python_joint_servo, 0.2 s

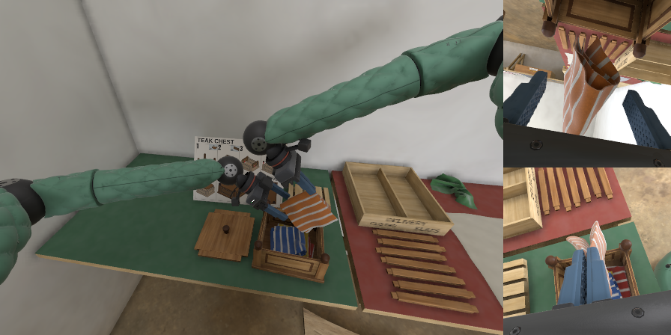R joints 117 35 -125 124 106 -108 9, 568 -234 325, -25 -67 -70, -94 34 0, 3. L joints 75 30 -90 112 112 -40 -46, 596 -173 236, -28 -80 -53, 94 -34 0, 82. Torso joints 759. Camera 152 -12 733, 79 -10 -60, -13 -99 0
right.servo_j([2.034, 0.611, -2.175, 2.156, 1.852, -1.891, 0.161])
right.gripper.move(0.003)
left.servo_j([1.305, 0.526, -1.571, 1.954, 1.956, -0.689, -0.810])
left.gripper.move(0.082)
torso.move(0.759)

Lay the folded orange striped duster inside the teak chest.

right.gripper.move(0.000)
left.servo_j([1.300, 0.510, -1.572, 1.939, 1.949, -0.687, -0.809])
left.gripper.move(0.084)
